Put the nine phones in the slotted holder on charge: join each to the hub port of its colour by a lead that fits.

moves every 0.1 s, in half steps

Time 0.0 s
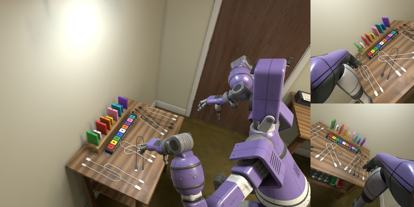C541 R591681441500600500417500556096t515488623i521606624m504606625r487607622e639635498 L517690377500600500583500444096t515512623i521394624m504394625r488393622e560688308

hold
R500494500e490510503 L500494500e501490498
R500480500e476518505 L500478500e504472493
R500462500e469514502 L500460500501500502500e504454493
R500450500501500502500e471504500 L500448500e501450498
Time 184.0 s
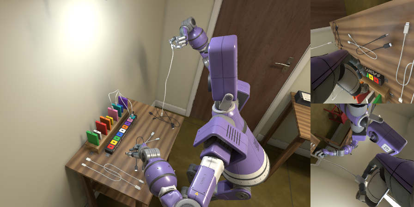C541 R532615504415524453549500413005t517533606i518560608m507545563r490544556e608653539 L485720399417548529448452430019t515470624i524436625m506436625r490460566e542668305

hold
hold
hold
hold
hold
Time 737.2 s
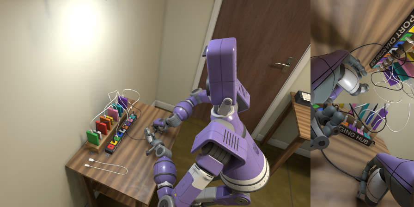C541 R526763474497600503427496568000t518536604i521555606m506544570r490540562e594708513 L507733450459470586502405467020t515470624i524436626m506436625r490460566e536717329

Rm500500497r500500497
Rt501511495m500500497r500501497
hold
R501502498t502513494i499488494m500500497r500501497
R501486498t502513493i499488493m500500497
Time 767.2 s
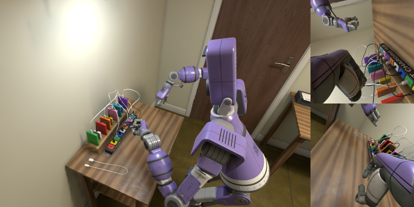C541 R532732510498600498432497426010t517529606i518564607m506544574r490540566e619671532 L483714437416540538461504408000t521455580i517452624m506456575r490460566e545728341

L484538444478508458500
L481546433474508451500i500501500e454450455
L478548429471510450500i500500501e455452465
L478550429471510448500i500501500e456454475
L478552429470510446500e456458485
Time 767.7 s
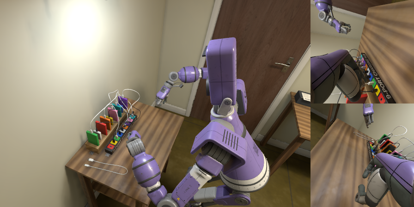C541 R532732510498600498432497426010t517529606i518564607m506544574r490540566e619671532 L479727419445578529454501411000t521456580i517453624m506456575r490460566e534717331

L478552429470510446500e458464497
L478552429471510448500i500499500
L479552431473508447500
R500500500 L479554433473508447500
L481564441474508453500i500498501
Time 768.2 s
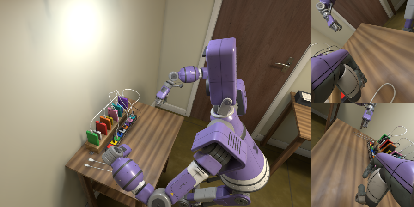C541 R532732510498600498432497426010t517529606i518564607m506544574r490540566e619671532 L476742400489599510448503415000t521456580i518454624m506456575r490460566e523709333

L485570454480508464500i500498501
L491566476488504480500
L497554490
L499540498
L501528498
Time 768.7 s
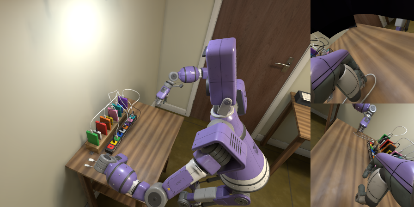C541 R532732510498600498432497426010t517529606i518564607m506544574r490540566e619671532 L475756395502600504446504416000t521456580i518452625m506456575r490460566e520709339

L512518497498500501500
L525512493
L546506485
L566502477
L582500473
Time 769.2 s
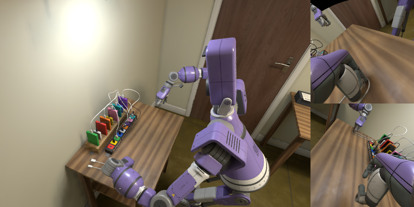C541 R532732510498600498432497426010t517529606i518564607m506544574r490540566e619671532 L486758392502600503446503416000t521456580i518452625m506456575r490460566e526711332

L586500472i499500500
L589500471
L587500471
L578500474
L565500480
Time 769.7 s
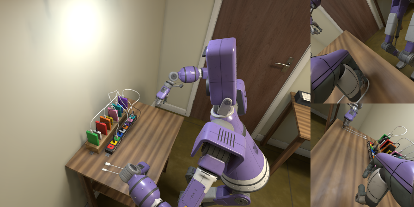C541 R532732510498600497432497426010t517529606i518564607m506544574r490540566e619671532 L507758385501600503446503416000t521456580i517452624m506456575r490460566e541710316

L540492487
L515484494
L500474494
L499468490
L500452477
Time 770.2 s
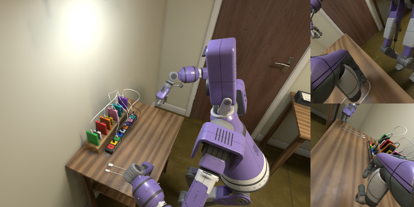C541 R532732510498600498432497426010t517529606i518564607m506544574r490540566e619671532 L510752382502600503446503416000t521456580i517452624m506456575r490460566e543706310

L501440466
L501440466
L501454473
L500474484
hold
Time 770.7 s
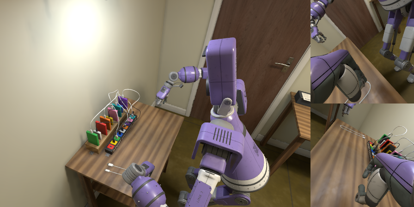C541 R532732510498600498432497426010t517529606i518564607m506544574r490540566e619671532 L511740376502600503446503416000t521456580i517452624m506456575r490460566e544697304

hold
L500500500
Li500499500
Lt500500508i499491503m500500504
Lt498508530i499476505m499496522
Lt496533543i500455503m498474543
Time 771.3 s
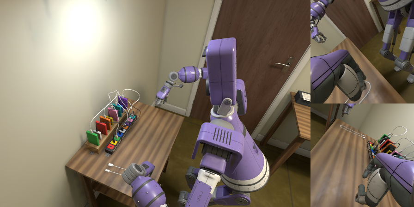C541 R532732510498600498432497426010t517529606i518564607m506544574r490540566e619671532 L511740376502600503446503416000t520458600i516438628m506456589r490460566e544697304

Lt495551533i504456499m499448544
Lt497545514i505466496m500445526
Lt498528500i506481496m502465507
Lm502483500
hold
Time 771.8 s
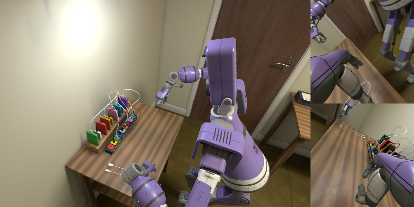C541 R532732510498600498432497426010t517529606i518564607m506544574r490540566e619671532 L511740376502600503446503416096t515511623i523396625m506396626r490460566e544697304

hold
hold
L487492504502498508500t500498501i500503501m500502500
L471482508502496516500t500493502i500509501m500508500
L453472511503494526500t500489501i500512500m500511499
L440464515505492534500t500488501i501510500m500511500
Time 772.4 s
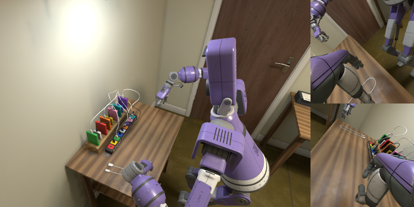C541 R532732510498600498432497426010t517529606i518564607m506544574r490540566e619671532 L505737377492600504448499415087t515505625i523405626m507401625r490460566e543696304

L428458518505490540500t500491499i501509499m500512500
L421454520506490544500t500491499i500511500m500512500
L422456520506490542500t500490500i500511500m500512500
L432462517506492538500t500488500i500512500m500512500
L448470515504494530500t500488500i500512500m500512500
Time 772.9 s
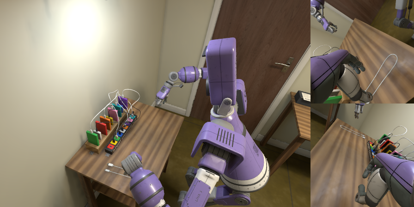C541 R532732510498600498432497426010t517529606i518564607m506544574r490540566e619671532 L485726382458590506458486410053t515489625i524421626m506420625r490460566e539695306

L461478511504496522500t500490500i500512500m500512500
L477488506504496513500t500490500m500512500
L492498502502498506500t500490500i500506500m500505500
Lt500497500i500502500m500501500
Lt501490497i499508498m500506498r500500499
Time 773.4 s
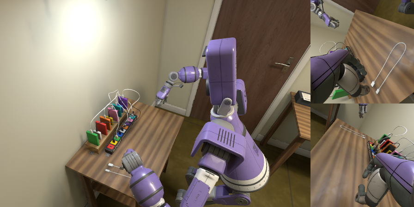C541 R532732510498600498432497426010t517529606i518564607m506544574r490540566e619671532 L479723383448585507461484409025t515474624i524434626m506433625r490460566e538696306

Lt500498500i500501500m500503500r501500500
Lt501491498i499504499m500504499r500500499
Lt500503501i500498501m500499501r500500501 B500503500
Lt500494499i500503499m500503499r499500500 B500508500
Lt499503501i501498500m500498500r500500501 B500514500
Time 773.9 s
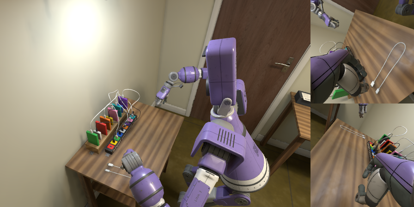C541 R532732509498600497432497426010t517529606i518564607m506544574r490540566e619671530 L479723383448585507461484409016t515469623i523438625m506437625r490460566e538696305

Lm500498500 B500519500
Li500497501 B500524500
B499528500
L499500498 B499531500
B500534500
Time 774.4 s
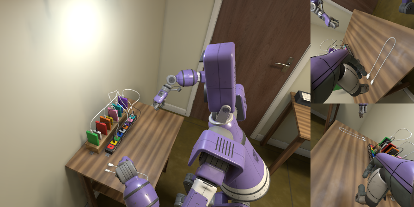C541 R527732498498600498432497426010t517529606i518564607m506544574r490540566e614671519 L474723371448585507461484409020t515471624i524436625m507435625r490460566e533696294

B500537500
B500538500
B499539500
B499538500
B499538500
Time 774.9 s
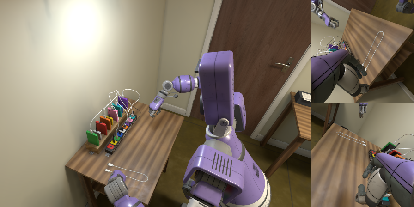C541 R520732480498600498432497426010t517529606i518564607m506544574r490540566e607671501 L467723353448585507461484409020t515471624i524436625m507435625r490460566e526696276

B500535500
B500533500
B500529500
B500525500
B500520500
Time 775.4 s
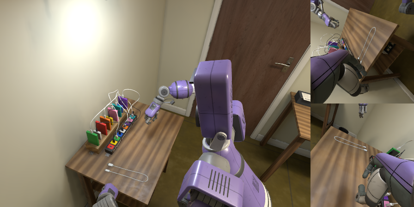C541 R513732465498600498432497426010t517529606i518564607m506544574r490540566e601671486 L461723338448585507461484409020t515471624i524436625m507435625r490460566e520696261

B500515501
B500510501
hold
hold
hold
